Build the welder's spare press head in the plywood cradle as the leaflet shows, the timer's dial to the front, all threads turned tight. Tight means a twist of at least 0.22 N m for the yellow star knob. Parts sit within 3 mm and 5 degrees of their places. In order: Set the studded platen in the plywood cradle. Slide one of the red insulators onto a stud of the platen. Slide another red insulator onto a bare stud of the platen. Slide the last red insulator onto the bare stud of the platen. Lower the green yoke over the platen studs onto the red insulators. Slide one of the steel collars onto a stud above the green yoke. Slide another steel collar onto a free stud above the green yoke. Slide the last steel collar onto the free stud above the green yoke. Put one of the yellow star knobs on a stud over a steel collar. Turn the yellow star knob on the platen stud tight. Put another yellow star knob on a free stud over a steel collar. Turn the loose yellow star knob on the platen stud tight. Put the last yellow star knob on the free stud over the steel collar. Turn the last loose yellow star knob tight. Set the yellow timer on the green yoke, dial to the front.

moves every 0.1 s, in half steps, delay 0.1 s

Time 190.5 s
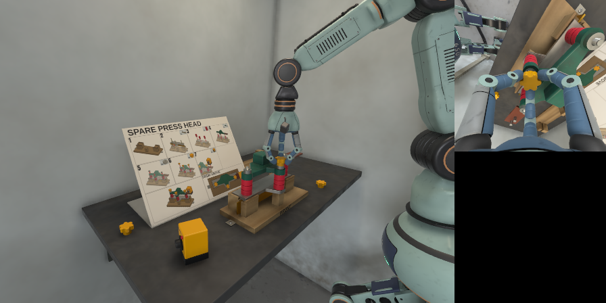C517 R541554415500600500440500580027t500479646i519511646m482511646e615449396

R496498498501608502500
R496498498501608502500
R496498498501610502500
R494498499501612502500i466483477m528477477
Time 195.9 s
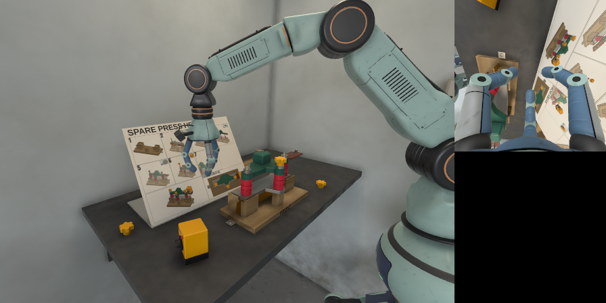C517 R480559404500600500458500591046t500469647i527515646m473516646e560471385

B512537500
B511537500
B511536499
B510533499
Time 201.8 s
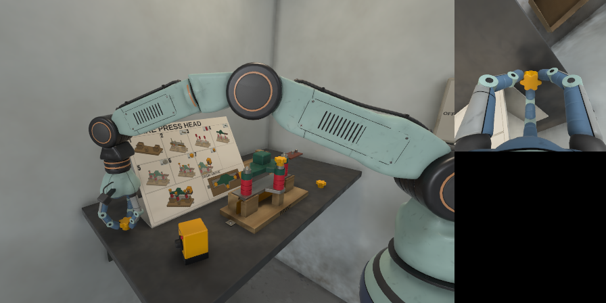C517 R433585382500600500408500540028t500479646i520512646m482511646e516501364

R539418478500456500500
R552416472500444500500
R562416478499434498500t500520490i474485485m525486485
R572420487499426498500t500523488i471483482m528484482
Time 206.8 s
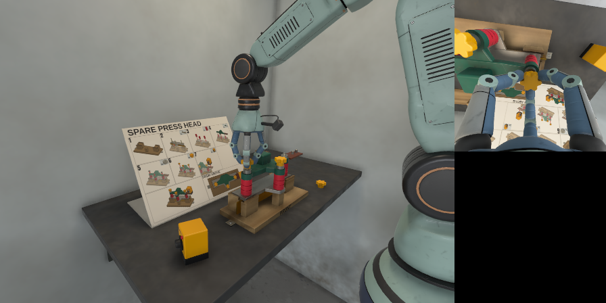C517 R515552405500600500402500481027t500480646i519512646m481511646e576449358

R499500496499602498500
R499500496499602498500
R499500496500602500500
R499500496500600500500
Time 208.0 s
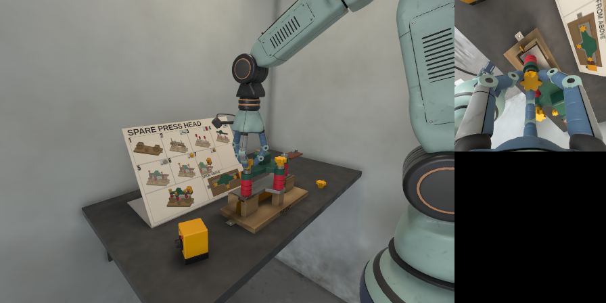C517 R514553405499600500550500586027t500480645i519512646m482511646e576449358

R496500498500602500500
R497500500500602500500
R497500500500602500500
R497500500500602500500
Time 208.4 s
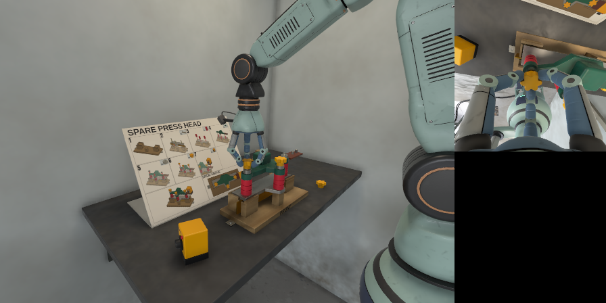C517 R514553405500600500596500528027t500480645i520512646m482512646e576449358

R498500501500598500500
R498500501500580500500
R498500501500558500500
R500500500500532500500t499523488i470482479m529483481
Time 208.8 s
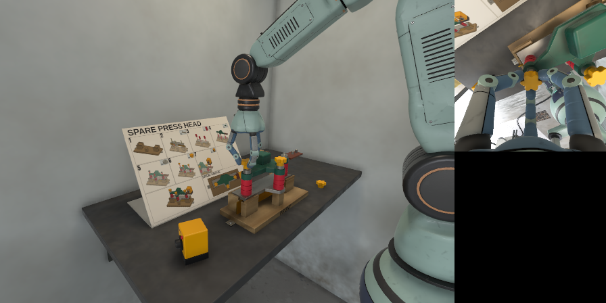C517 R514553405499600500595501468027t500480645i520512646m482512646e576449358

Rt499522489i471483481m528484482
Rt499518491i475486485m523487486
R499500498500500500500t499518491m523487487
Rt499518491
Rt499518491
Rt499515493i479488489m519489490
Rt500505498i492496497m507496497
Rt500499500i501500500m499500500
Rt500497500i502501500m497502500
Rt500495500i504502500m496502500
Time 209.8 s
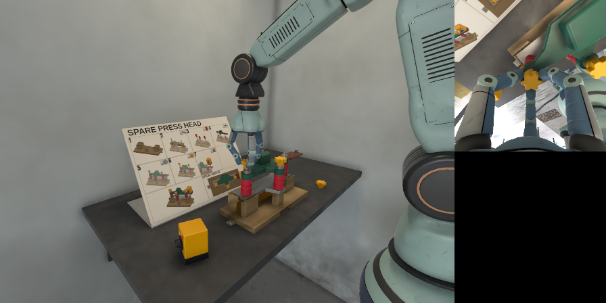C517 R514552405499600500593501464032t500477646i522513646m480513646e576449358

Rt500491500i506504500m492504500
Ri506504500m494503500
Ri503501500
Rm498500500
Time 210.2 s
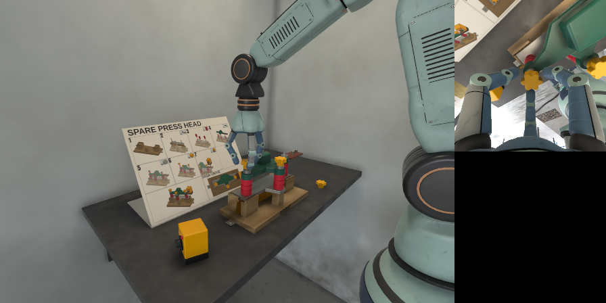C517 R514553405499600500593501464047t500469646i528516646m474516646e576449358

Ri499499500
R500500500500496500500
R500500500500476500500
R500500500500450500500
R500500500500424500500
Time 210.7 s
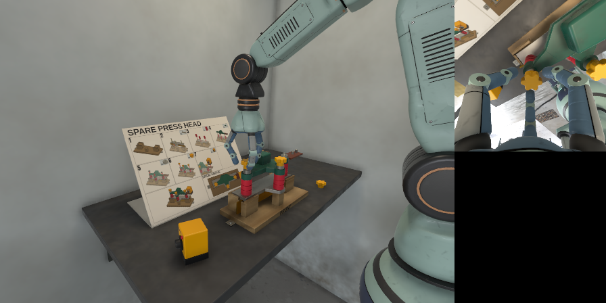C517 R514553405499600500597501477047t500469646i527516646m473516646e576449358

R500500500500408500500
R499500498500400500500
R500500497498400501500
R502500499498398501500
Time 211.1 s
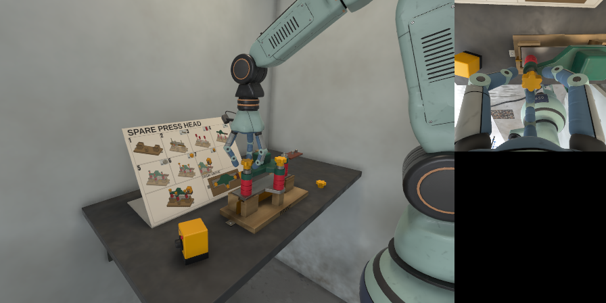C517 R514553405500600500590500544047t500469646i527515646m473516646e576449358

R502500499500398500500
R502500499500398500500
R502500499498398501500
R502500499498400501500
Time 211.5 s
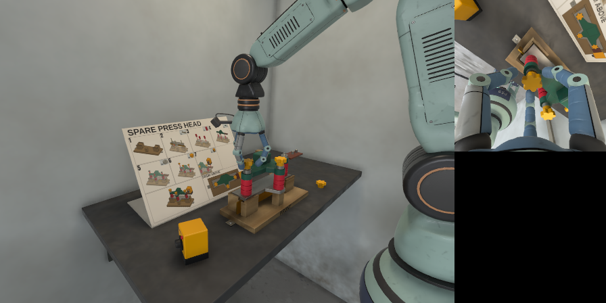C517 R514553404500600500535500594047t500469646i527515646m473516646e576449358

R501500502500398500500
R501500502500400500500
R500500500500400500500
R502500499498400501500
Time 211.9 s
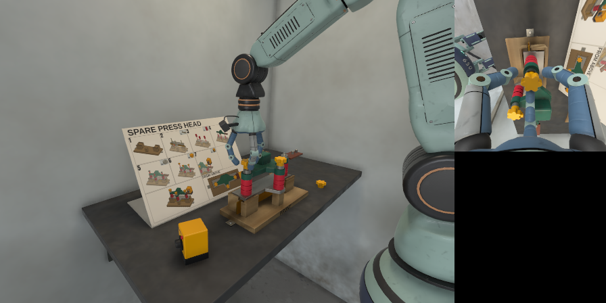C517 R515553405500600500461500592047t500469646i527515646m473516646e576449358

R503500500498398501500
R501500502500398500500
R501498502500400500500
R500498500500398500500
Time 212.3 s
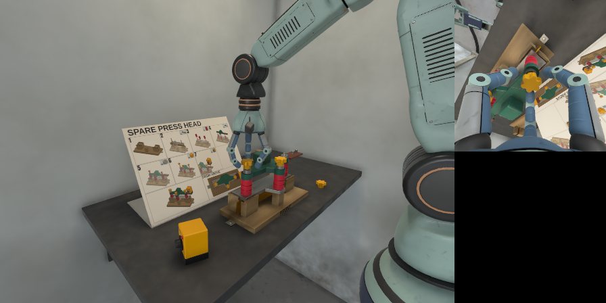C517 R515553405500600500408500539047t500469646i527515646m473516646e576449358

R500500500500400500500
R498500501498400501500
R500500503498400501500
R501500502500400500500
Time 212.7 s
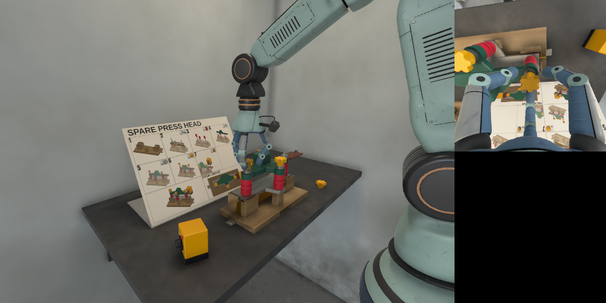C517 R515552405500600499406500466047t500469646i527515646m473516646e576449358

R500500500500398500500
R498500501498398501500
R498500501498398501500
R500500500500398500500
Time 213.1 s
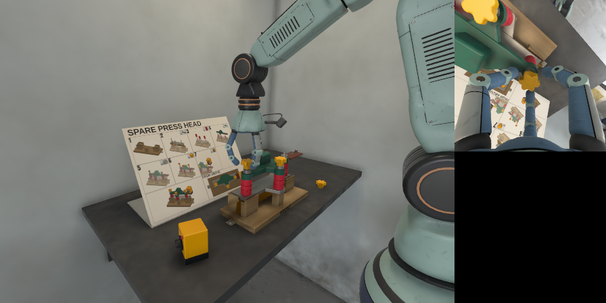C517 R515552405500600499456499410047t500469646i527515646m473516646e576449358

R500500500501398502500
R497500500500400503500
R497500500498402501500
R500500500500420500500
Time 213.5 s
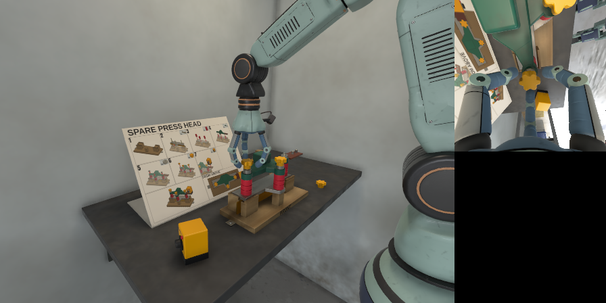C517 R514552405499600500530500404047t500469646i527515646m473516646e576449358

R500500500500442500500
R500500500500468500500
R500500500
hold
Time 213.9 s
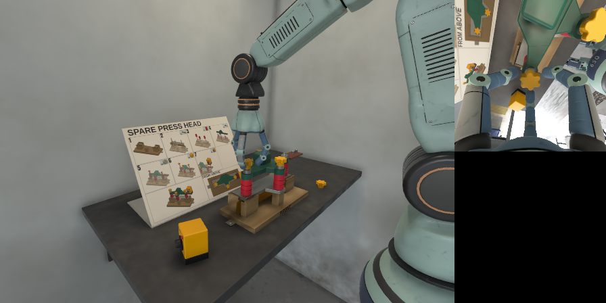C517 R514552405500600500562500422047t500469646i527515646m473516646e576449358

hold
hold
Rt500504500i496498500m503498500
hold
Ri496498500m503498500
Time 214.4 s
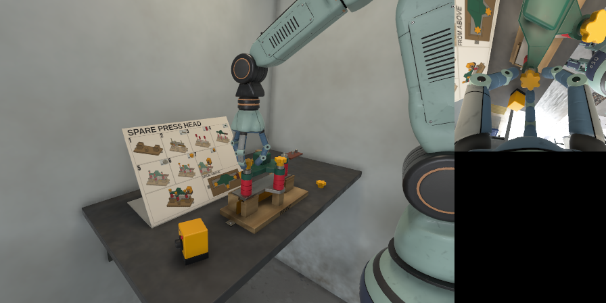C517 R514552405500600500562500421042t500471646i525514646m475514646e576449358

Rt500504500i496498500m503498500
Ri496498500m503498500
Rt500503500i496498500m503498500
Rt500498500i501500500m503498500
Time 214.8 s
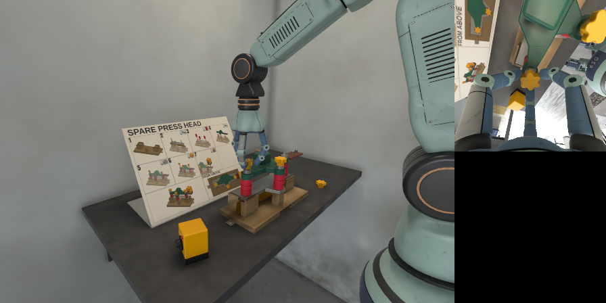C517 R514552405500600500562500421035t500474646i522513647m478512646e576449358

Rm504498501
Rt500504498i493496497m505498498
R500500500t500514495i482489492m515491492
Rt500519493i476486488m521488488
Rt500520492i474485485m523487486
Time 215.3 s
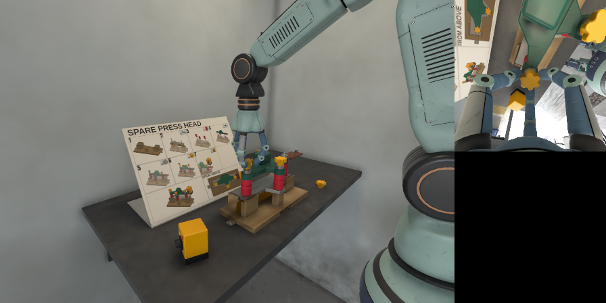C517 R514552405500600500562500421031t500476646i520512646m480511646e576449358

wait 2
R500500500500504500500
R500500500500524500500
R500500500500550500500
R500500500500576500500
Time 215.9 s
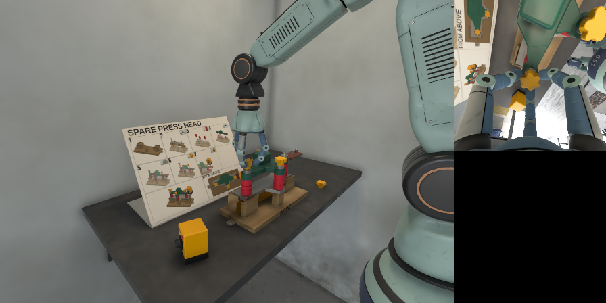C517 R514552405500600500551500414031t500476646i520512646m481511646e576449358

R502500499500594500500
R502500499500600500500t500520491i474484484m525486485
R502500499499602498500t500523489i471483481m528485482
R502500499499602498500t500525487i468481478m531483479
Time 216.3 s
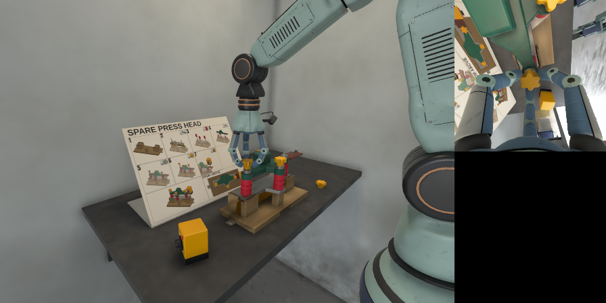C517 R514552405499600500484500401031t500476646i520512646m481511646e576449358

R502500499502600499500t500527485i467481476m532482477
R502500499502600499500t500526486
R500500497500602500500
R500498497499602498500
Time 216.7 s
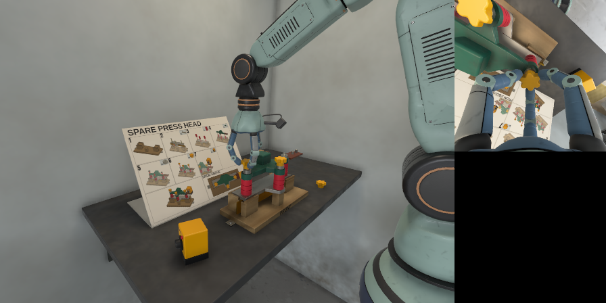C517 R514553405500600500421500439030t500476645i520512646m481511646e576449358

R500498497499600498500
R500500497500602500500
R500500497500602500500
R500498497500602500500
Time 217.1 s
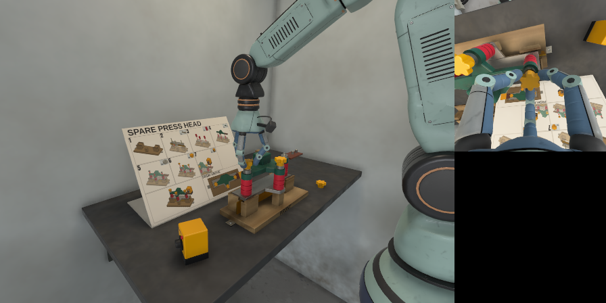C517 R514553405500600500401500511030t500476645i519512646m480511646e576449358

R500498497502600499500
R500500497502602499500
R499500496500602500500
R499498496500602500500
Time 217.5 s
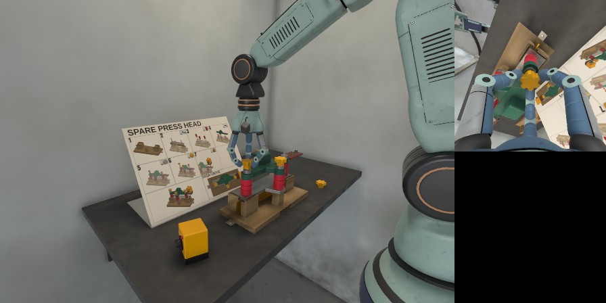C517 R515553405500600500436500577030t500477645i519512646m481511646e576449358

R500498497500602500500
R499500496500602500500
R497500497500602500500
R499498498499602498500
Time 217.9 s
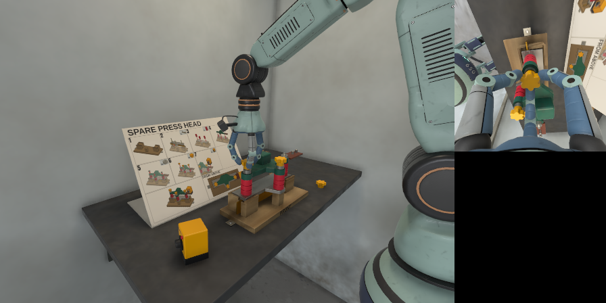C517 R515553405500600500506500600030t500477645i520512646m481512646e576449358

R499498498500602500500
R499500498500602500500
R499498498500602500500
R499498498500602500500
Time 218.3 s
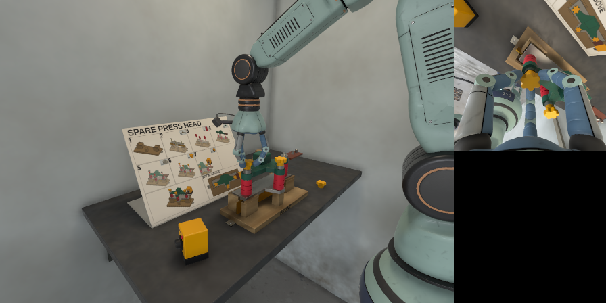C517 R515553405500600500573500568030t500477645i520512646m481512646e576449358

R499500498500604500500
R499500498500602500500
R499498498500598497500m531482478
R499498498500580497500
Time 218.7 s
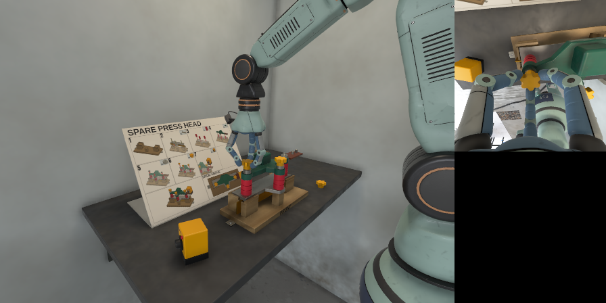C517 R515553405500600500600500498030t500477645i520512646m481511646e576449358

R499500498500558500500
R499500498501532502500
R500498500500510500500
hold
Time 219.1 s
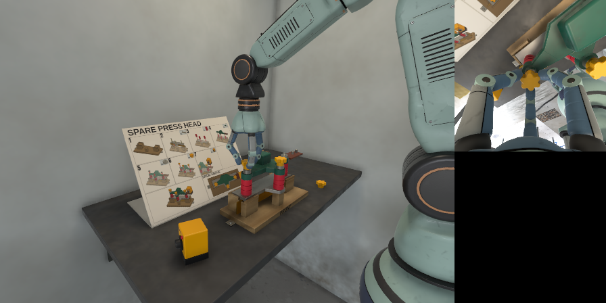C517 R515553405500600500593500463030t500477645i520512646m481512646e576449358

Rt500524488i468483479m529484481
Rt500518492i475487485m522488487
hold
hold
R502498499i474486485
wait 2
Rt500510496i486493494m512493495
Rt500501500i499500500m501500500
Rt500498500i502501500m498501500
Rt500496500i503502500m497502500
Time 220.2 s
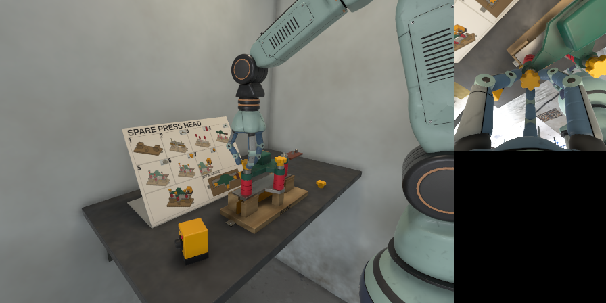C517 R515553405500600500593500463033t500475646i521513647m480512646e576449358

Rt500495500i505503500m494503500
Rt500494500i505503500m494503500
Rt500497500i503502500
hold
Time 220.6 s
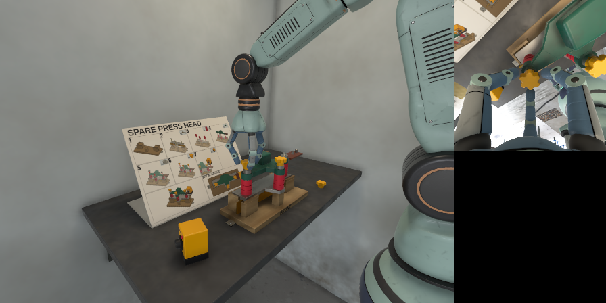C517 R515553405500600500593500463046t500469646i526516647m474515646e576449358

R500500500500486500500
R500500500500462500500
R500500500498438501500
R500500500498416501500
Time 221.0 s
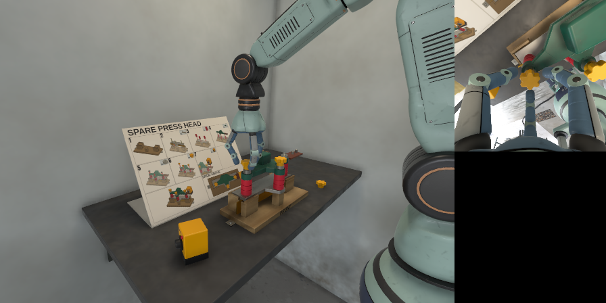C517 R515553405500600500598500482047t500468646i527516647m473516646e576449358

R500500500500402500500
R500500500500396500500
R500500500498398501500
R500500500498400501500
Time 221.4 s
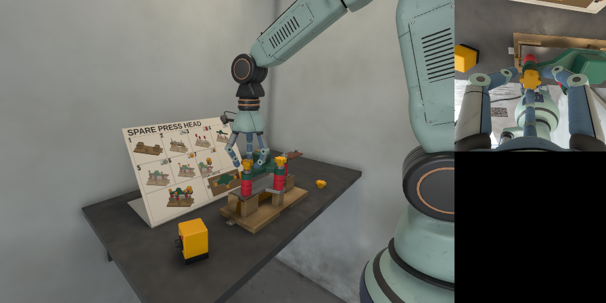C517 R515553405500600500586500551047t500468646i527516647m473516646e576449358

R500500500498398501500
R500500500498400501500
R500500500500400500500
R500500500501398502500
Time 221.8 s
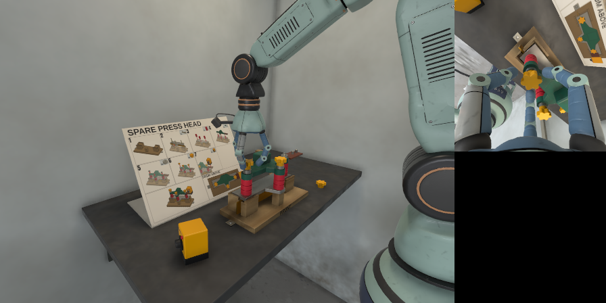C517 R515553405500600499527501596047t500468646i527516647m473516646e576449358

R500500500498398501500
R500500500498398501500
R498500501500398500500
R500500500500400500500
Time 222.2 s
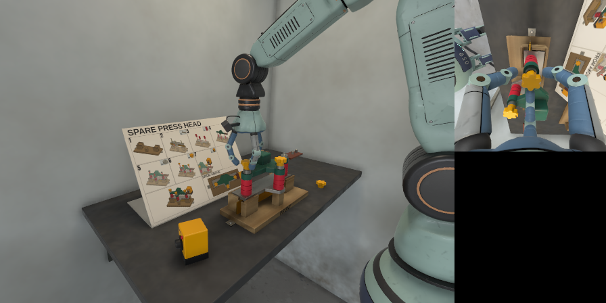C517 R515553405500600500453500588047t500468646i527516647m473516646e576449358

R500500500498398501500
R500500500498398501500
R500500500500400500500
R500500500500400500500
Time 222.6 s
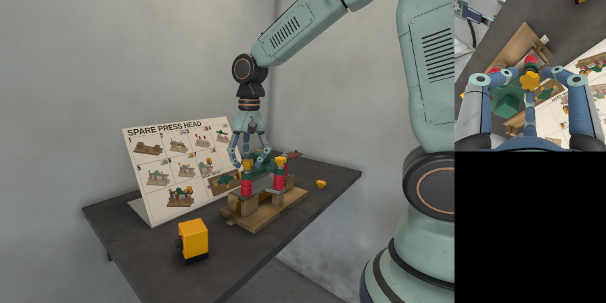C517 R515553405500600500405500531047t500468646i527516647m473516646e576449358

R500500500500398500500
R500500500500398500500
R500500500498398501500
R500500500498398501500
